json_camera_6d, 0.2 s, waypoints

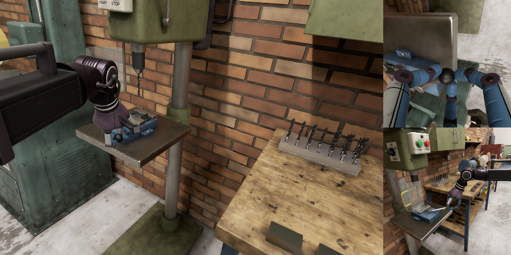R -221 31 668, -7 59 81, -90 30 -30, 23, tips 0 -18 146, 10 15 144, -13 17 145. Camera 436, 10 -89 -45
{"arm": {"position": [-0.221, 0.031, 0.668], "rotation": [0.422, 0.749, -0.511, -0.904, 0.304, -0.300], "gripper": 0.023, "thumb": [0.000, -0.018, 0.146], "index": [0.010, 0.015, 0.144], "middle": [-0.013, 0.017, 0.145]}}

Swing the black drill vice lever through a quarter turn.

{"arm": {"position": [-0.218, 0.030, 0.669], "rotation": [0.422, 0.749, -0.511, -0.904, 0.307, -0.296], "gripper": 0.008, "thumb": [0.000, -0.006, 0.140], "index": [0.004, 0.007, 0.140], "middle": [-0.003, -0.004, 0.137]}}
